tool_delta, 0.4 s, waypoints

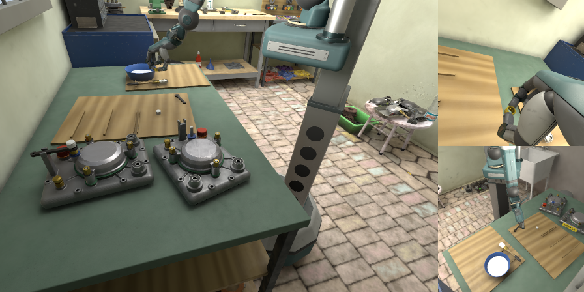R -233 328 934, -10 97 -23, -92 0 40, 4, tips 18 33 106, 18 59 108, 6 45 63. Base. Camera 1251, 3 59 81, 100 -6 0

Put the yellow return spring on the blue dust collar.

R618413528508500470497t500506497i501492496m500499500 B500500500
